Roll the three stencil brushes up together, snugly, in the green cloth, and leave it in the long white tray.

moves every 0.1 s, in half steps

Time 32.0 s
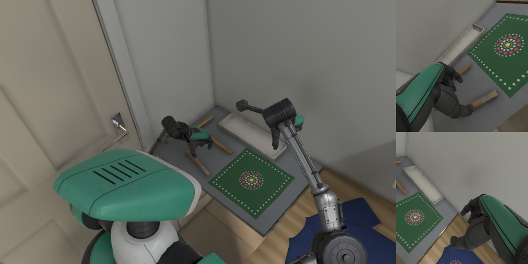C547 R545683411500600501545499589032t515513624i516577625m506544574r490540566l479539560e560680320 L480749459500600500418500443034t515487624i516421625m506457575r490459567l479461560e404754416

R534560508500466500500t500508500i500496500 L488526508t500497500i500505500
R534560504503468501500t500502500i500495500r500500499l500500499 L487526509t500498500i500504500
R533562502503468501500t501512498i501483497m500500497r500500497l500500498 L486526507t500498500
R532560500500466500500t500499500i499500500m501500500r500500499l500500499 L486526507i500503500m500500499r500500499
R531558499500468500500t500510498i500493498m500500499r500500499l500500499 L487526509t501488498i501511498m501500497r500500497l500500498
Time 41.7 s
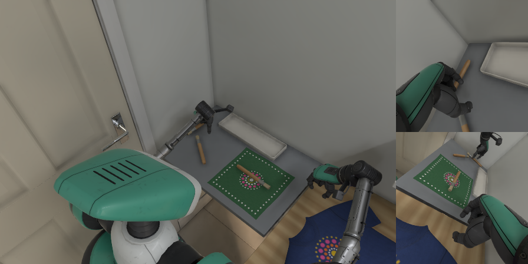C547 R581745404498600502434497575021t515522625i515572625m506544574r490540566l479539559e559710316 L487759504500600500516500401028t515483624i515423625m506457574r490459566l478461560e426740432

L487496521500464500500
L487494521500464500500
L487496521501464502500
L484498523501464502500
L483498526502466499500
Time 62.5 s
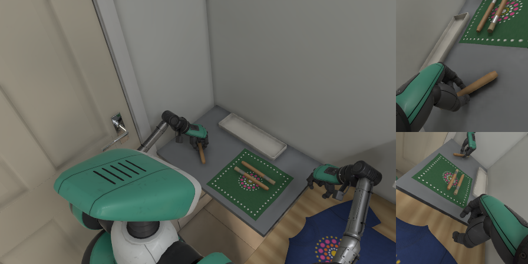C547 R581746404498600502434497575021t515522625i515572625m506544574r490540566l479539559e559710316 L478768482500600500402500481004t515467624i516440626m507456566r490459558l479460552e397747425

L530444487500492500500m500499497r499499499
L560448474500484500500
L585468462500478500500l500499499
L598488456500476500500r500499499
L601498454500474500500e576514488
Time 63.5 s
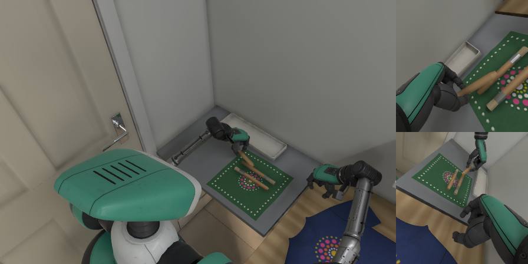C547 R581746404498600502434497575021t515522625i515572625m506544574r490540566l479539559e559710316 L523758462500600500417500443004t515467624i516440626m507455563r490458556l478458551e431747423

L600502455500474500500e570464504
L591508460500476500500e560454515
L563528472502482499500e534464515
L530546484502490499500e506482513
L506546491e490500507
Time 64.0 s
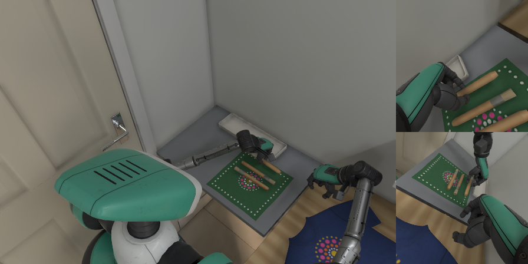C547 R581746404498600502434497575021t515522625i515572625m506544574r490540566l479539559e559710316 L543764453499600500429500429004t515467624i516440626m507455563r490458556l478458551e444738426

L493536493
L489520491
L488508489
L489500488
L491500489e493512490
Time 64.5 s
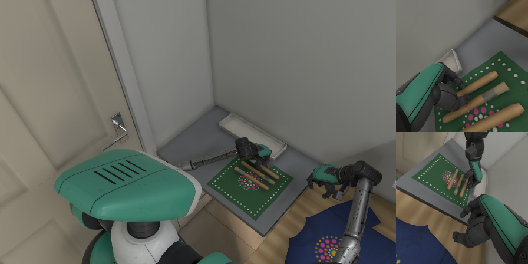C547 R581746404498600502434497575021t515522625i515572625m506544574r490540566l479539559e559711316 L541769450500600500429500429004t515467624i516440626m507455563r490458556l478458551e440740425

L489500491
L490500492
L493500493
L494504494
hold
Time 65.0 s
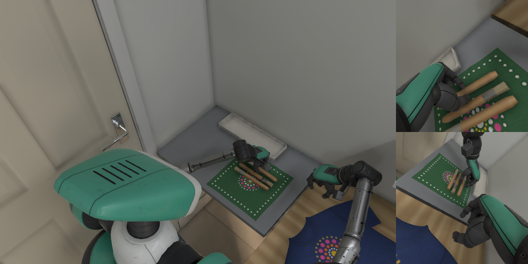C547 R581746404498600502434497575021t515522625i515572625m506544574r490540566l479539559e559710316 L539769448500600500429500429004t515467624i516440626m507455563r490458556l478458551e439743424

L499500498
hold
hold
R491504516502500499500 L502498499t501494498i501506498
R481510532505500497500 L502498496t501500500i500501500
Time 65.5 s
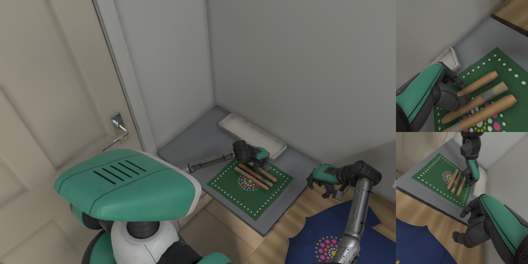C547 R581746405498600503434497575021t515522625i515572625m506544574r490540566l479539559e559711317 L539769448500600500429500429005t515467624i516440626m507455563r490458556l478458551e439743424

R470518552506500494500e495504521 Lt500501500i500499500
R461522564507500493500 L500498500t500501500i500498500
R457522572507500493500 L503484505t500502500i500498500
R455524576509500492500 L504468507t500503500i500498500
R454526579509500492500 L502454506500508500500t500508500i500492500m500501504r500500503l500501503
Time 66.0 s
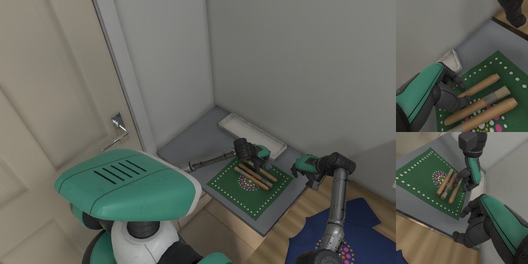C547 R570752423504600509434496575021t515522625i515572625m506544574r490540566l479539559e556713326 L539766449500600500429500429009t515470625i516437626m507455563r490458556l478458551e440742424

R456530578509500492500 L497448507502516499500t500509500i500491500r500501504
R466536571509500492500 L493462514503526498500m500501508r500503505l501502506
R478542561507500493500 L490482517504534499500i499497500m500501507r500501506
R490540543 L490492517504536499500m500500506l500500503
R502534525 L491494518504536499500r500499503l500500502
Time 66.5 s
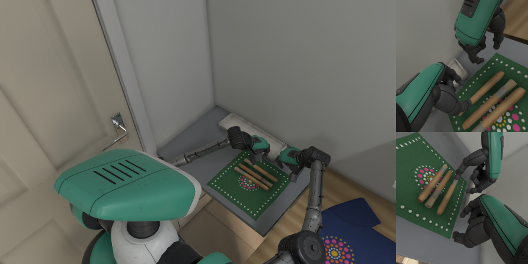C547 R563762440510598514433496574021t515522625i515572625m506544574r490540566l479539559e548716339 L538758452501600504414503449021t515479625i515428626m507457572r490460564l479460557e437739429

R505518511 L489496519504538499500m500500502r500500502l500500502
R501504502 L489498519503538498500l501501502
L488498518503536498500
L488498518504536499500r500500501
L491498518504538499500
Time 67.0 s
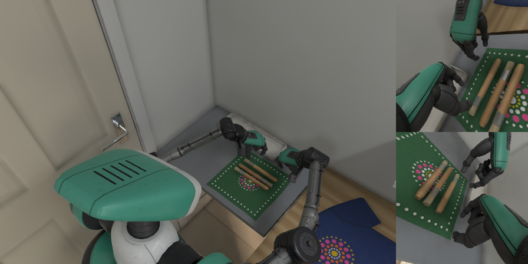C547 R563764442510598515433495575021t515522625i515572625m506544574r490540566l479539559e546716341 L535757457504600508402505482021t515479625i515428626m507457574r490460566l479461559e431737433

L489500519503538498500
R500500500 L491498518503536498500
L489498519504536499500
L489498519504538499500
L488498518504538499500
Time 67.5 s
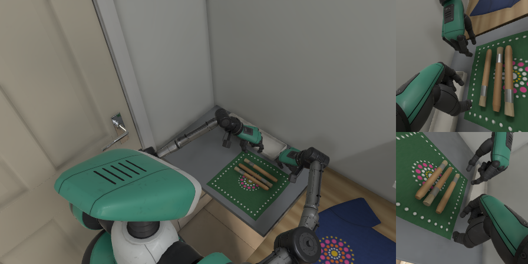C547 R563765442510598515433495575021t515522625i515572625m506544574r490540566l479539559e546716341 L532757463508599510402506518021t515479625i515428626m507457574r490460566l479461560e430733436

L491498518504536499500
L491500518504536499500
L491502518504538499500
L493504522504538499500
L496510522504536499500
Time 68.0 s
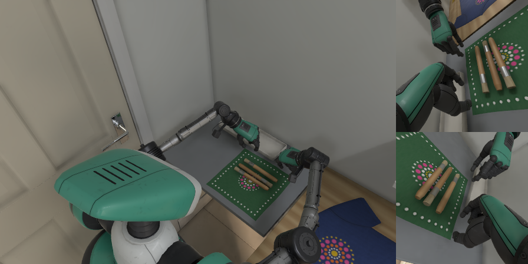C547 R563765442510598515433495575021t515522625i515572625m506544574r490540566l479539559e546716341 L530758468512599511414505551021t515479625i515428626m507457574r490460566l479461560e434728438

L498518523504532499500
L505526518502524499500
L511530512502514499500
L509520506
hold
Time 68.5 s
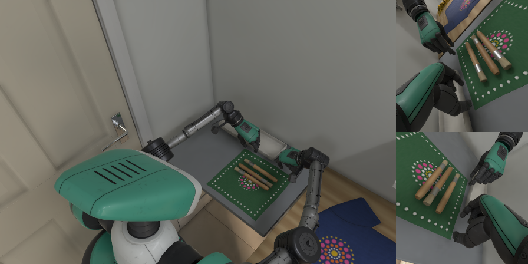C547 R563765442510598515433495575021t515522625i515572625m506544574r490540566l479539559e546716341 L532764472515598510425505566021t515479625i515428626m507457574r490460566l479461560e442723437

hold
hold
hold
hold
Le512508489
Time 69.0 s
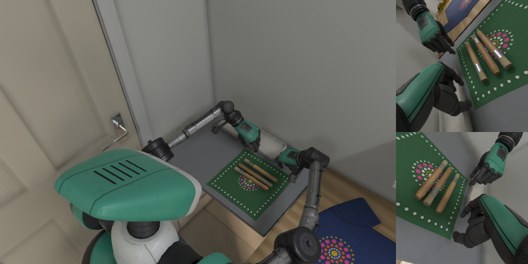C547 R563765442510598515433495575021t515522625i515572625m506544574r490540566l479539559e546716341 L532764472515598510425505566021t515479625i515428626m507457574r490460566l479461560e442723437

Le518512483
L501500497
hold
hold
R498516501 L499514498
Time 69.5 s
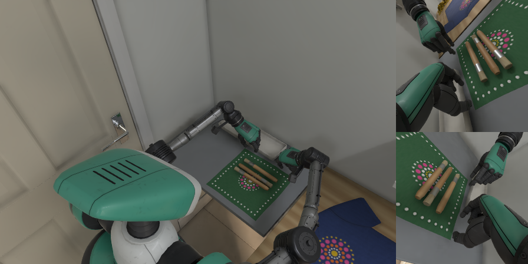C547 R563765442510598515433495574021t515522625i515572625m506544574r490540566l479539559e546716341 L532764472515598510425505566021t515479625i515428626m507457574r490460566l479461560e444725435

R497532499 L498530497
R497536499 L498536497
R500530500 L497528499
R499516498 L498514501
R499518498
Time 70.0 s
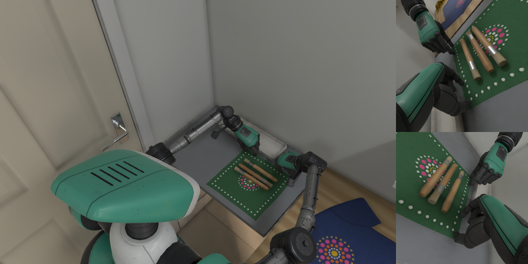C547 R562770441511598515434496575021t513521624i515572625m506544574r490540566l479539559e544718342 L531770472515598511425505566021t514479624i515428626m507457574r490460566l479461560e444727434

Rt502500500
Rt503500500
R503514501 Lt502500500
R503510501t504500500 L501506502
R501506502t504500501 L501504502
R500504500 L501504502
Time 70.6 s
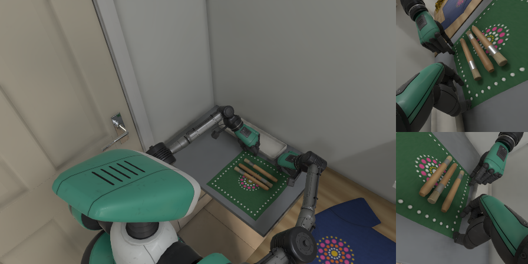C547 R563770442511598515434496575022t514521624i515572625m506544574r490540566l479539559e545718342 L531770472515598511425504566021t515479624i515428626m507457574r490460566l479461560e444727434

Lt502500500
hold
hold
R498506501t502506500i500496500 L502504499t500496501i500507500
R497506502t501506500 L503504498
R496506505 L505504497t500495500i500507499
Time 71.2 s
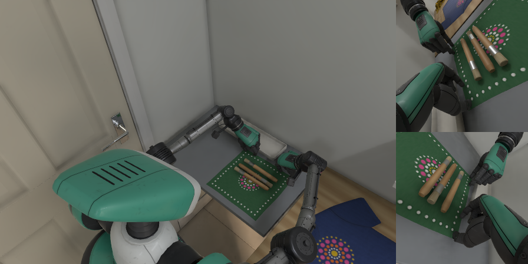C547 R562770442510598515433496575018t514523625i515570625m506544574r490540566l479539559e545718342 L532770472515598511425504566018t515478625i515433626m507457574r490460566l479461560e444727434

Rt501506499i500496500 L505506497t501493499i501507499
R498506504 L503506498t501493500i501506500
R497506502t501505500i500496500 L502504496t501494500
R497506502t501504500i500496500 L502504496t501494500i500504500
R497506502t501504500i500496500 L503506498t501493499i500505500
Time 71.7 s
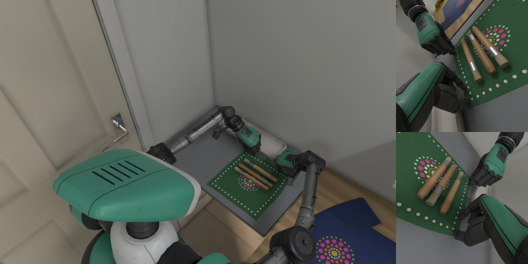C547 R562770443510598515434496575012t514527625i515565625m506544574r490540566l479539559e544718343 L532770471515598511425504566008t514472625i516440626m507457574r490460566l479461560e444727434

Rt501505500i500496500 L503504498t501493499i500505500
R498506504t501505500i500496500 L503504498t501493500i501505500
Rt501506500i500496500 L503504498t501495500i501506500
R497506502t501506499i500496500 L505504497t501495500i501506499
R497506502t501507499i500496500 Lt501493500i501505499
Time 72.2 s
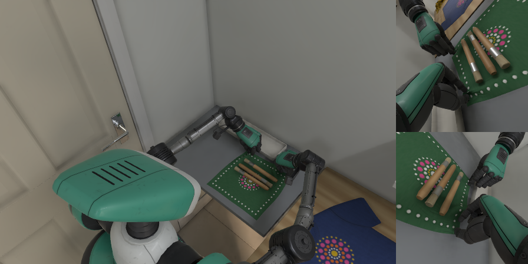C547 R561770443510598515433496575004t514532625i516559625m506544574r490540566l479539559e544718343 L533770470515598511425504566000t514466625i517448626m507457574r490460566l479461560e445727434

Ri501495500 L502504496i501504499
Ri501495500 Lt501493499
Rt502504500i501495500 Lt501490499i500504499
Rt501504500i500495499 L502506499
Rt501504500i500495499 Lt501492499i499501500
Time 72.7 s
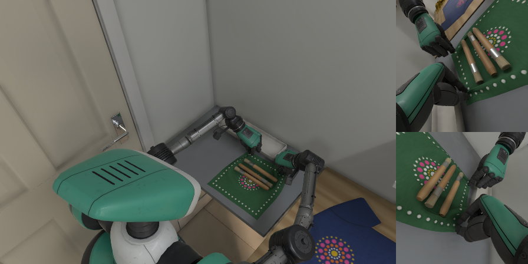C547 R561770443510598515433496575000t514537624i517552626m506544574r490540566l479539559e544718343 L533770470515598511425504566000t513462626i517449625m507457574r490460566l479461560e444727434

Rt501505500i501496499 Lt502488496i501508497m500500499r500500499l500500499
Rt501505500 Lt503482493i503515494m500500497r500500497l500500497
Rt501506500i500497499 Lt504478491i504520491
R501506502t501507499i500497499 Lm500500497r500500497l501500497
Rt501508499 Lm500500497r500500497l501499497
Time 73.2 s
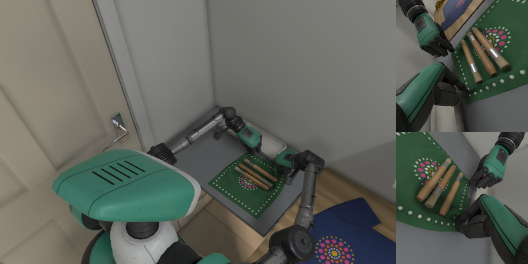C547 R561770443510598515434496575000t514539625i517551625m506544574r490540566l479539559e544718344 L533770470515598511425504566000t511458624i518451625m507457571r490460563l479461557e445727434

Rt501506499i500498500 Lm500500497
Rt502511496i501491497m500500498r500500499l500500499 Lm500500497r500500497l500500498
Rt503517493i503484493m500500497r500500497l501500497 Lt508484494i503514494m500500497r500500497l500500498
Rt503520492i503481492m500500497 Lm500500497l500500498
Rm500500497r500500497l501501497 Lm500500497r500499497l500499498
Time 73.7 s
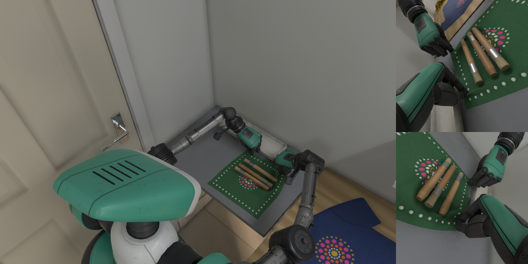C547 R561770443510598515433496575000t513542625i517550625m506544572r490540564l479539557e544718344 L533770470515598510425505566000t508455623i518456623m507457566r490460559l479460553e445727433

Ri503482492m500500497r500500497l501500498 Lt509483494
Rm500500497r500500497l500500498 Lt508489497i501508496m500499498l500499499
Rm500500497r500500497l500500498 Lt508493499i501504499r499499499l500499499
Rm500500497r500500497l500500498 Lm500499499r499498499
R499498498m500500497l500501498 L500494500
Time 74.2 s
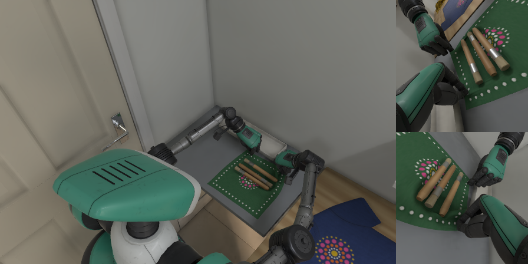C547 R561770443510598515433495575000t512542625i517550625m506544567r490540559l479540553e544718344 L533770470515598510425505566000t508455623i518455624m507455563r490458556l478459551e445727433

R496488498m500500497r500501498l500501498 L498484497r500499500
R493476497m500500497e516492487 L496474493
R491470494m500501498r500501499l500501499 L493472490t507491497i500507497
R488472489r499501499l500501499 L491474487t508490497i501509496
R484476484m500501499 L486476483t508488496i502510495
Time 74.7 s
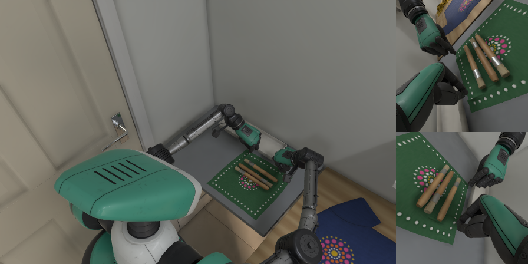C547 R558764442510598515433496575000t512542625i517550625m506545563r490541557l478541551e547717340 L532764468515598511425504566000t508454623i518455623m507455563r490457556l478459551e442729434

R481482482r499501499 L482482481t507502501i499494502
R478490481t504514495i502489495r500502499 L479488480t508491497i501505498m500501503r500501503l501501503e481520493
R482494483t504511496i502492497 L484496484498502501500m500500501r500500501l500500501e488516493
Rt503505498i501497499 L492498491t507502501i500496502m500500499r500499499
Rm500499502r500500502l501499501 Lt506504501i499494502m500500502r500501502l500500502
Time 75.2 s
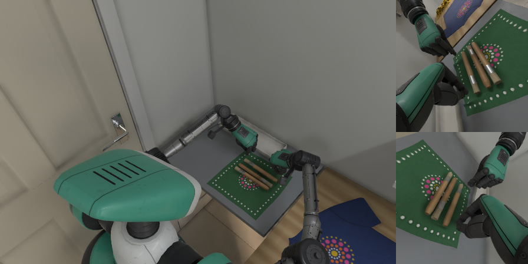C547 R555762438510598515434496575000t513542624i517552626m506545563r490543556l478542551e550718334 L528761464515598510425504566000t508455623i519454624m507455564r490457557l478459552e437733434

Rt502504498m500499504r500499503l501499502 Li499494502m500501506r500502505l501502504
Rr500499503l501499503 L500500500t506498499i501499500m500501505r500502504l501501504
R503504508498500501500t501502499i500499500m500500503l500500502 L508504502499500503500t506500500i501497501m500500503
R506512523494500502500t501492500i499509501m500500504r500498503l500499503 L522512504499498506500t505511502i500487503m500500503r500500502l500500502
R506522523492500503500t501480501i498522502m500500506r500499505l500499504 L525522505497498507500t504523502i498475503m500500504r500501503l500501503
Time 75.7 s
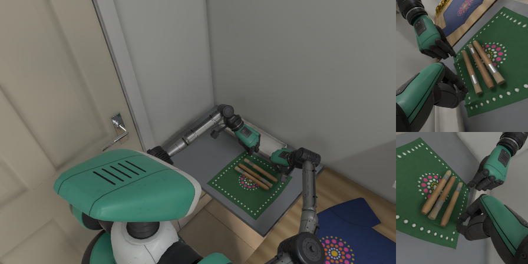C547 R555764441509599512433497575000t514538624i517555626m506544569r490541561l479540555e548717338 L531763464512599509424503565000t511460623i519447626m507457571r490459563l479460557e440731434

R504530509493500504500t501478500i498523500m500500506r500500504 L511532505496500508500t503525501i498474502m500500504r500501503
R501528497495500503500m500499504r500501503l500500503 L496528501496500505500t501517500i498482499r500500502
R495518489497500502500m500500502r500500502 L488516496497500502500t501508500r500500502
R493508483t501498500i500502499 L486508493i499497499
R493502483i500500499l501500501 L486502493t501501500i499500500r500500501
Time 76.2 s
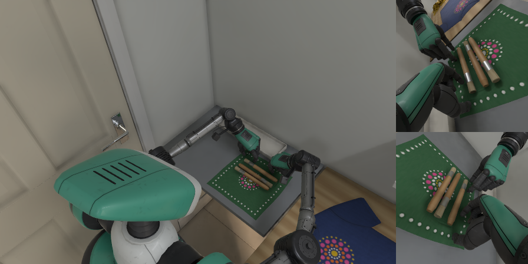C547 R555769439507599509434498575026t515518624i515576626m506544574r490541565l478540559e546718340 L529769464509599506425503566026t513482624i516424626m507456574r490460566l478461559e442730433

R493500486r500499501 L484500491t501500500
R493500486t500501500i500499500 L486498493t502499500i499501500
R493500486 L486500493
R493500486 L486500493
R492500488 L488502493
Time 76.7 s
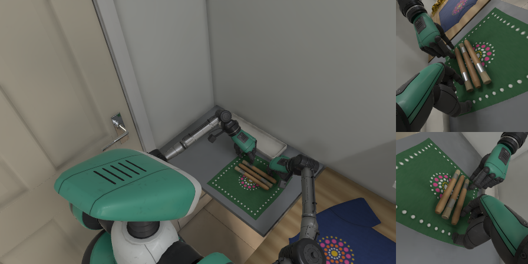C547 R553769435507599509434498575025t515519624i515575625m506544574r490540566l479539559e549720334 L525769462509599506424503566025t515481624i515425626m507456574r490460566l478461559e437734433

R493500490 L491500494
R501496497 L498494501
R514488510498500504500 L509488513498500501500
R524484522 L521484524498500504500
R532484529497500502500 L527486530498500504500
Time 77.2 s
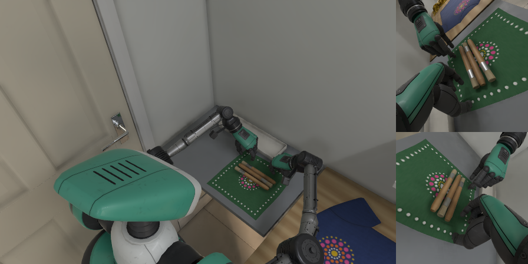C547 R556767438505600508434497575025t515519624i515575625m506544574r490540566l479539559e548719337 L528767465507600505425502566025t515481624i515425626m507456574r490460566l478461559e440731434

R532486529 L528488532
R528486527 L526488528498500501500
R519490518500500500500 L518490519
R508494509 L508494509
hold
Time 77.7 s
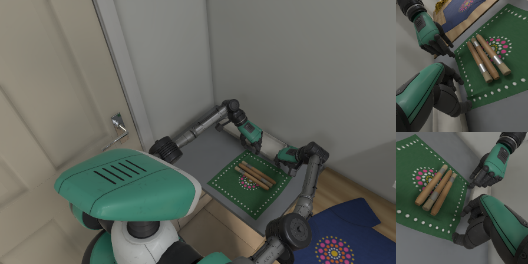C547 R561765443504600507434498575025t515519624i515575625m506544574r490540566l479539559e542712349 L533765470506600503425502566025t515481624i515425626m507456574r490460566l478461559e450719434

hold
L500498500
hold
R498508501 L500506500
R497520502 L501518497499500498500
R495526503 L501528497
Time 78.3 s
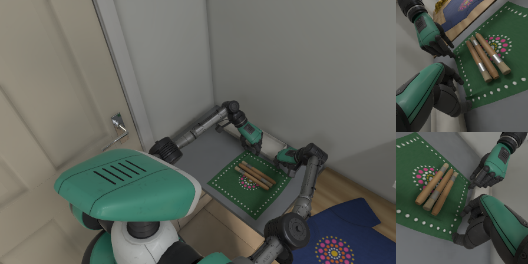C547 R561768443504600507434498575025t515519624i515575625m506544574r490540566l479539559e541712350 L533767470507600503425503566025t515481624i515425626m507456574r490460566l478461559e450720434

R498526501 L499528498
R500520500 L500518500
L500508500
hold
hold
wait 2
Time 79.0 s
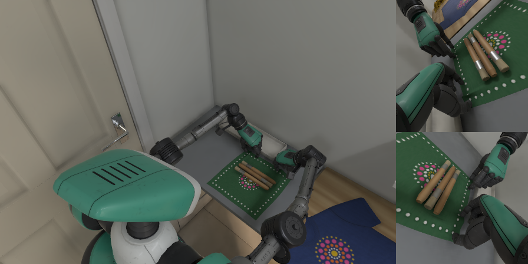C547 R560770443504600506434498575025t514519624i515575625m506544574r490540566l479539559e539712351 L533770470507600504425503566025t515481624i515425626m507456574r490460566l478461559e451720433

Rt501501501
hold
Lt500499501
Rt501502500
hold
L500506500
hold
Rt501504500i500497500 Lt500495500i500504500
R499508503t501506500i500495500 L502506499t500493500i500506500
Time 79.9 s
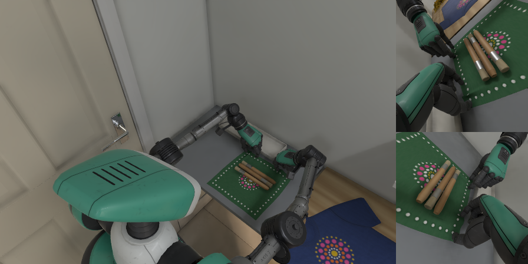C547 R560770443505600506434498575024t515520625i515573626m506544574r490540566l479539559e539712351 L533770470507600504425503566023t515480625i515427626m507456574r490460566l478461559e451720433

R498508504i500495500 L505506497i500506500
R496508505t500506500i499495500 L506506494t500493499i500506500
R496508505t500506500i499495500 L504506495497500499500t501492499i500506500
R495508503502500503500t501506500i500495500 L505506497t501493499i500506499
R495508503t501507500i501494500 L505506497498500497500i500506500
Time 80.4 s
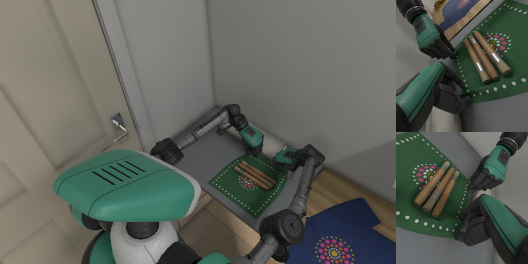C547 R559770444504600507434497575014t514526625i515566626m506544574r490540566l479539559e538712352 L534770469507600503425503566011t515472624i515437625m507456574r490460566l478461559e452720433

R496508505t501507500i500494500 L506506494t500495500i500505500
R494508506i500494500 L504506495i500504500
R496508505502500503500t501507500i500494500 L505506497497500499500t501495500i501506500
R498508504t502507500i501494500 L505506497496500498500t501494500i501505500
R498508504502500503500t501507500i501494500 L505506497496500498500t501493500i501505500
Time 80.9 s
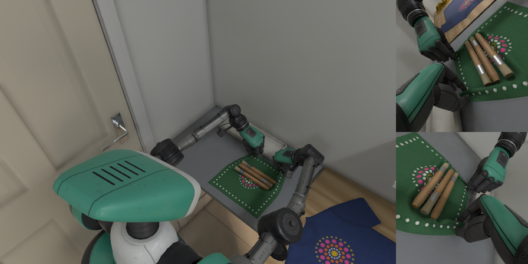C547 R558770445503600508434496575002t514533625i516558626m506544574r490540566l479539559e537712354 L535770468509600502425505566003t515468625i516444626m507456574r490460566l478461559e452721433

R495508503503500505500t501507499i501494499 L505508497496500498500t501494500i501506500
R495508503505500504500t501507499i501494499 L505508497495500496500t500493499i500505499
R498508504505500504500t501506500i500495499 L504508495497500495500t500493499i500505499
R499508503t501506500 Lt500493499i500504499
R498508501t501504500i501494499
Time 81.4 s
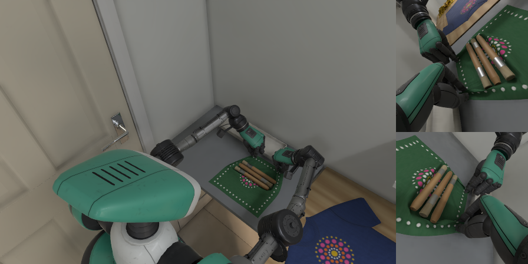C547 R557770446500599511434492574000t514539626i516554626m506544574r490540566l479539559e537713353 L536770467512599500425509565000t514463625i517448626m507456574r490460566l478461559e451721432

Rt502507498i501493498 Lt501492500
Rt502514495i502486495m500500498r500501498l500500498 Lt501493498i501505498
Rt503521492i503481492m500500497r500500497 Lt502486495i502513495m500500498r500499498l500500499
Rt504522492i504480492m500500497r500500497l500500497 Lt503480492i504520492m500500497r500500497l501500497
Rt503522492m500500497r500500497 Lt503479492i504521492m500500497r500500497
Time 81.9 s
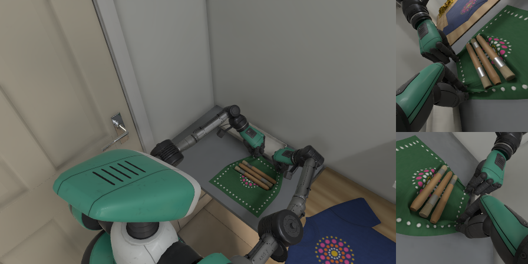C547 R557770446500599511434492574000t513539625i517552626m506544571r490540563l479540557e537713353 L536770467512599500425509565000t514462625i517449626m507456572r490460564l479461557e451721432

Rm500500497r500500497l501500498 Lm500500497r500500497l501499497
Rm500500497r500500497l501501498 L501508502498500501500t503477492m500500497r500500497l501499498
Rm500500497r500500497l501501498 Li504520491m500500497r500500497l501499498
Rm500500497l500500498 Lm500500497r500500497l500500498
Rm500500497r500501497l500500498 Lm500500497l500500498
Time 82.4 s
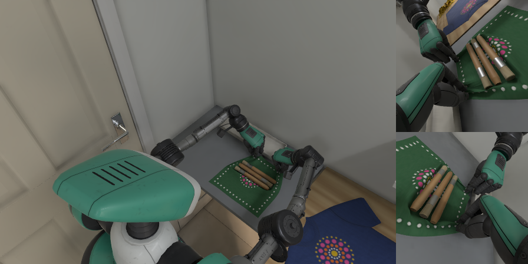C547 R557770446500599511434492574000t512539625i516552626m506544566r491540559l479540554e537713353 L536770467512599500425509565000t514462625i517448626m507456567r490460560l479460554e452721432

Rm500500497l500500498 L500508500m500500497r500499497l500500498
Lm500500497l500499498
Rm500501498r499501499l500501499
Rr499501499l500501499 Lm500499498r499499499
Lr499499499l500499499
R502502499r500501499l500501499 L500502500
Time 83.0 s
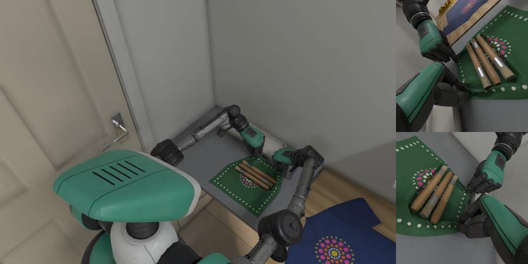C547 R557770446500599511434492574000t513539625i516552626m506545563r490542557l478541552e537713353 L536770467512599500425509565000t514462625i517448626m507455563r490458557l479459551e452721432

R499492498499500498500 L499492496503500501500r500499499
R495480496499500496500r500501499 L497480492506500501500r500498499
R488470493498500494500e526502471 L494470492506500501500
R486470490498500494500e526498471 L491470487506500501500
R484474487501500494500 L486476483506500501500
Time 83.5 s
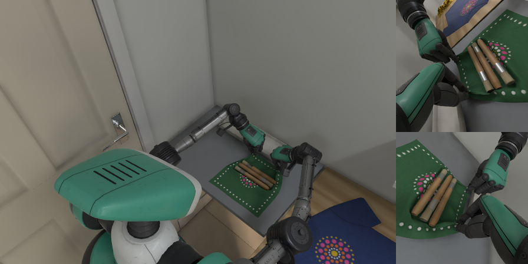C547 R556765445504599510434495575000t512539625i516552626m506545563r490543556l478542551e543714347 L535764465511599504425506566000t514462625i517448626m507455563r490457556l478458551e448725433

R482484483502500496500 L482484481504500499500
R479488480503500498500 L481488479503500498500
R482494483502500499500 L484494484
L493496490
R499500498 L499498498500500500500
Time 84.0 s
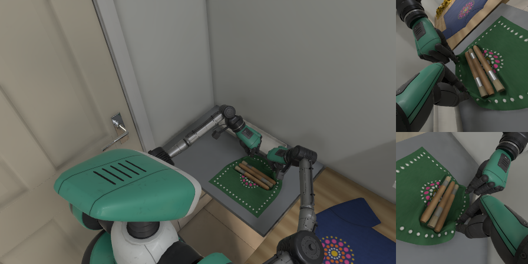C547 R552762441507599512434496575000t512539625i516552626m506545563r490543556l478542551e548717339 L531761461512599507425504566000t514462625i517448626m507455563r490457556l478458551e441731433

hold
hold
hold
hold
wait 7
R490500485502500499500 L486500490502500499500
